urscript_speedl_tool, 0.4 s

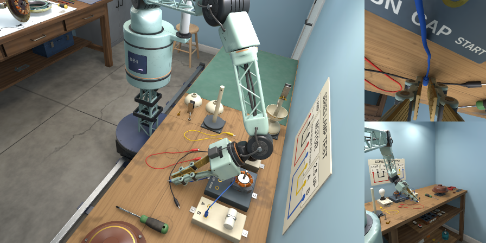R 62 812 594, -77 64 1, -1 0 -100, 12. Base. Camera 840, 6 66 75, 100 -10 0

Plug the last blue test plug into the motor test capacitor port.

speedl(in_tool([-0.006, 0.000, -0.004, 0.01, 0.02, -0.01]), a=5)
rq_move(255)
set_base([0.000, 0.000, 0.000])
